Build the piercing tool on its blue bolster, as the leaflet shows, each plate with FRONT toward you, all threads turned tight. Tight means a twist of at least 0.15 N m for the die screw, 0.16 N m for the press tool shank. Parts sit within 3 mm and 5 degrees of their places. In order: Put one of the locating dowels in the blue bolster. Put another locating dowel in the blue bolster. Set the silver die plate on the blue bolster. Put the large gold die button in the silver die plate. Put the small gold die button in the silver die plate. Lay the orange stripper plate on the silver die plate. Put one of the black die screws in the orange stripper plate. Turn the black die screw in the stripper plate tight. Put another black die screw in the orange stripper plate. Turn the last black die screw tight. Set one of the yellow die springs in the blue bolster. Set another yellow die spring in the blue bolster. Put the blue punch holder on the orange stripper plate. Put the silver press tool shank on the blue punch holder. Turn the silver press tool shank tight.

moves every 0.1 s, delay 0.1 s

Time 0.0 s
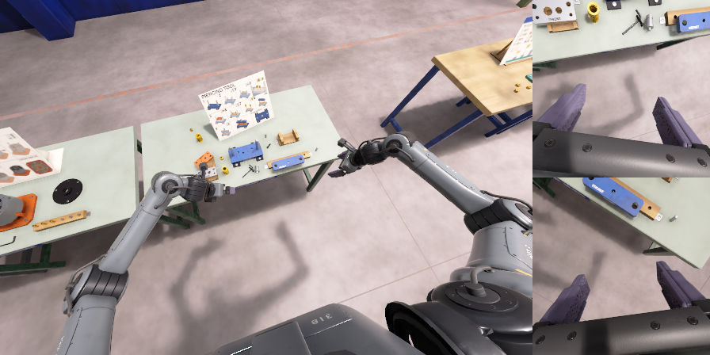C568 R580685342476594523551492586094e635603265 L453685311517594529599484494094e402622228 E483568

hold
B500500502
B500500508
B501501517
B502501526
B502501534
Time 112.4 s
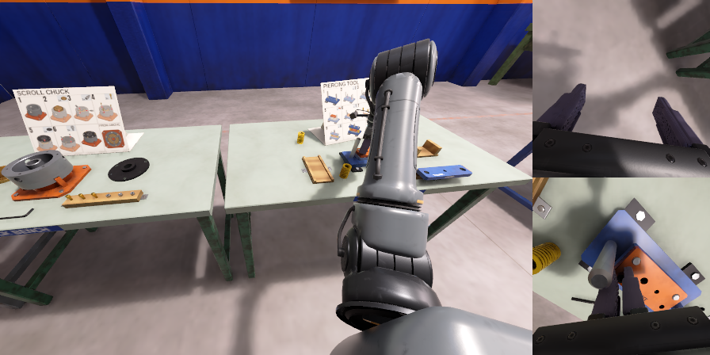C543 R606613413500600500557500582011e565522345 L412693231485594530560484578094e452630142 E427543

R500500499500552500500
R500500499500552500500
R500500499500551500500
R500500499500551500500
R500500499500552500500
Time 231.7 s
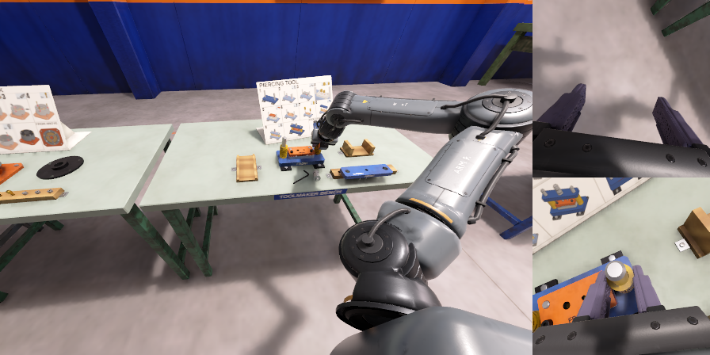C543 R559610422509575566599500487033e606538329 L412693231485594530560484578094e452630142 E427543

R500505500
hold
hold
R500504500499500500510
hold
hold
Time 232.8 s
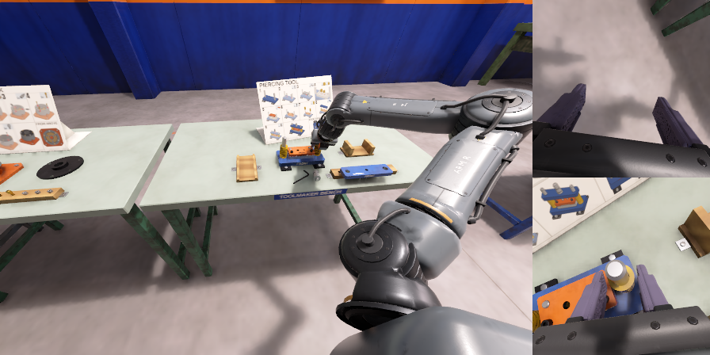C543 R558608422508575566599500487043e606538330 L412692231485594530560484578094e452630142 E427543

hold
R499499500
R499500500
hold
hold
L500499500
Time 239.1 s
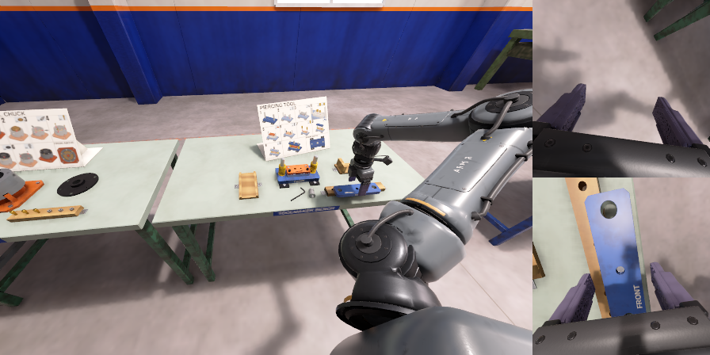C543 R599643386518598502513500401078e610537325 L412692231485594530560484578094e452630142 E427543

R502511501
hold
hold
R500499500500500500460
R500499500500500500460
R500500500500500500460
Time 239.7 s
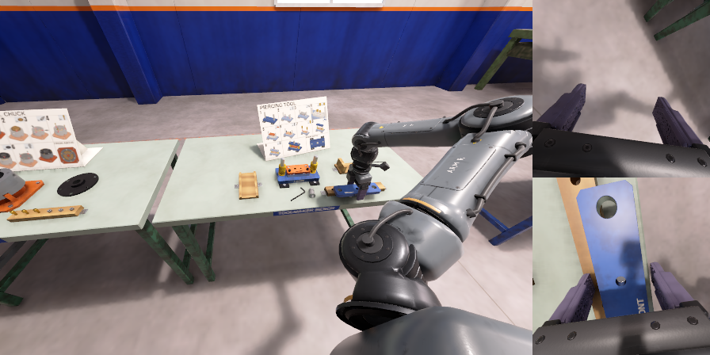C543 R600649387518598502513500401078e610540327 L412692231485594530560484578094e452630142 E427543

hold
R500500499500500500460
R500500500500500500460
R500500500500500500490
R500500500500500500490
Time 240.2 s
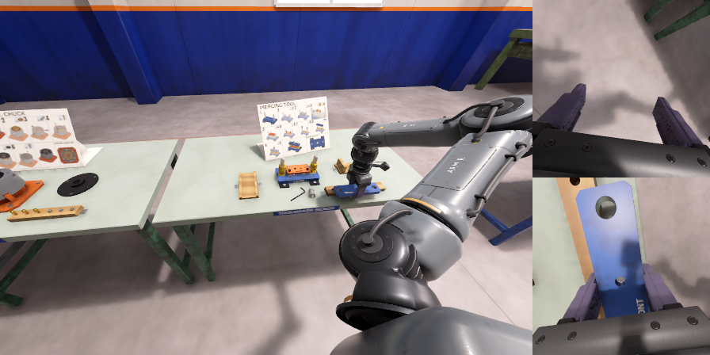C543 R600649386518598502513500401056e610540327 L412692231485594530560484578094e452630142 E427543

R500500500500500500490
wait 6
R495484503
R489467506
R482455513
R475449517
R471449519
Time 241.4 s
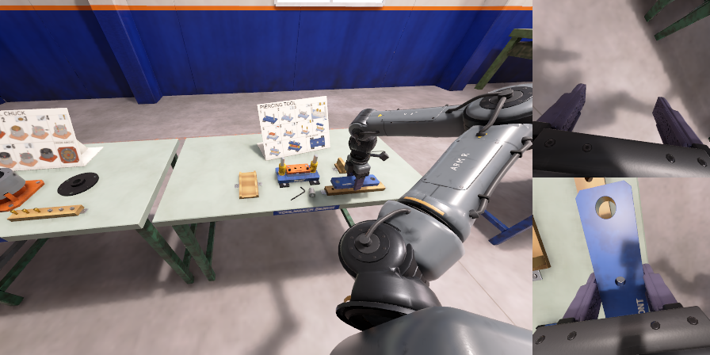C543 R594636389517598502513500401056e607535326 L412692230485594530560484578094e452630142 E427543

R469454519e477480510
R464463521e473483515
R459472523e467485519
R455484525e463490523
R453492526e459494525
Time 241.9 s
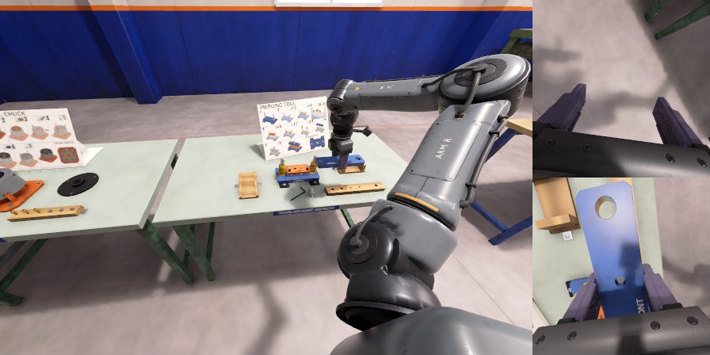C543 R574617400518598502512500401056e594526333 L412693231485594530560484578094e452630142 E427543

R452497526e458498525
R453499526e459503524
R453501526e455503522
R455504525e456506520
R464508520e467511517 L500500502
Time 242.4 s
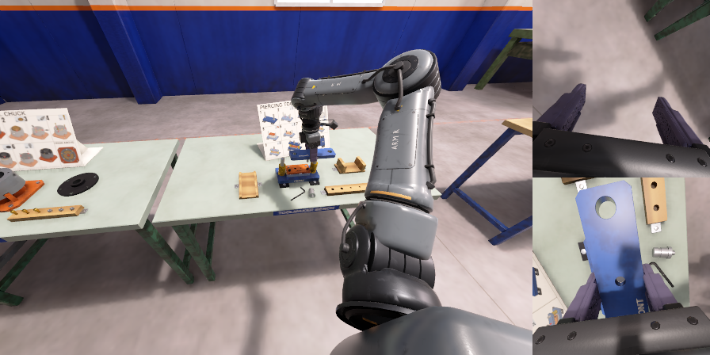C543 R545620415518598502512500401056e565528350 L412693231485594530560484578094e452630142 E427543

R476510514e479512512
R489505508e489506506
R496498504e496501501
Re499498499
R500494502500499500500
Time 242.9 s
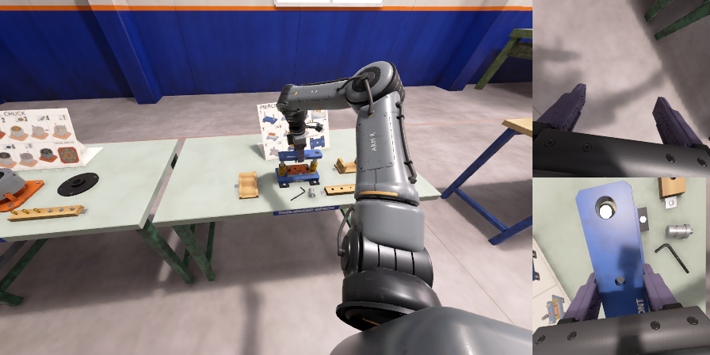C543 R538624418517598502513500401056e559532353 L412693231485594530560484578094e452630143 E427543

hold
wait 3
R500495502
R500494503
hold
hold
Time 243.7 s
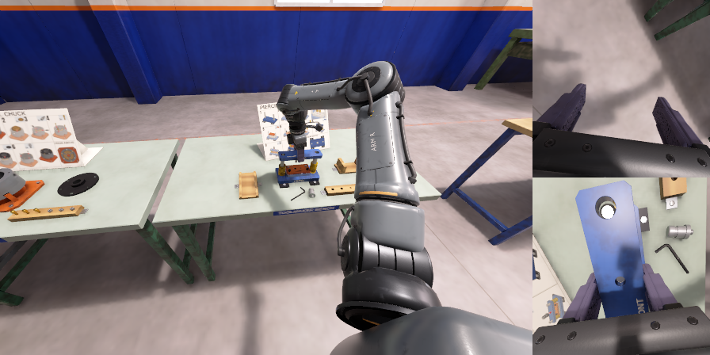C543 R538624418517598502513500401056e559532353 L412693231485594530560484578094e452630143 E427543

hold
R500498502
R500501502
R499503502
R499502501
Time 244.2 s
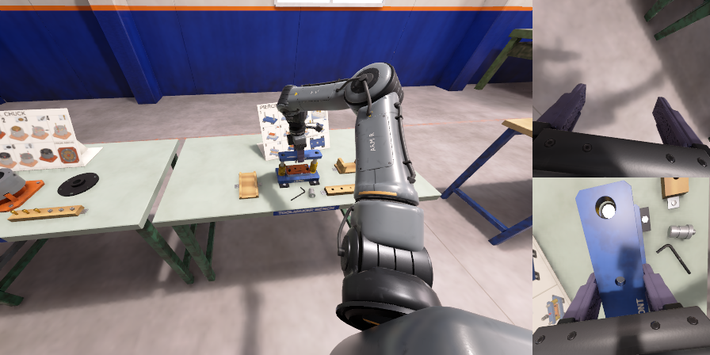C543 R538626419517598502513500401056e559533354 L412693231485594530560484578094e452630143 E427543

hold
hold
hold
R500504502
R500512501
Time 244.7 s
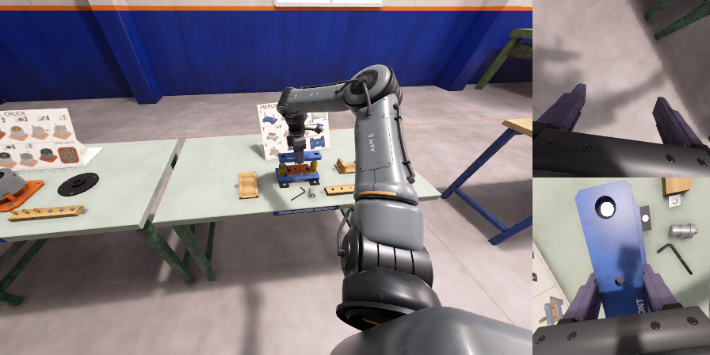C543 R538627419517598502513500401056e559534354 L412693231485594530560484578094e452630143 E427543

R500514501
R500511501
R500508502
R499505501
hold
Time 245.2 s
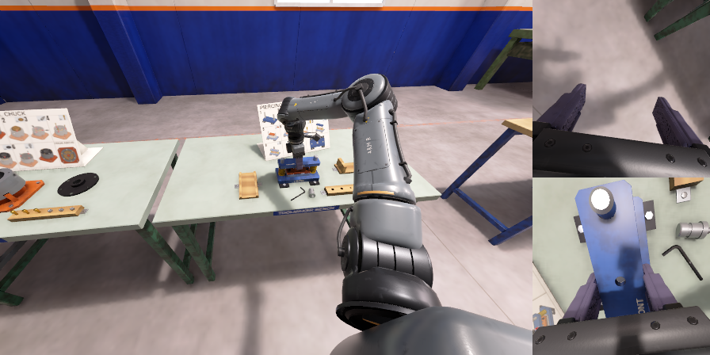C543 R538636419517598502513500401055e560539356 L412693231485594530560484578094e452630143 E427543

R500499501500499500500
hold
hold
R500503501500499500510
R500503501500499500509
hold
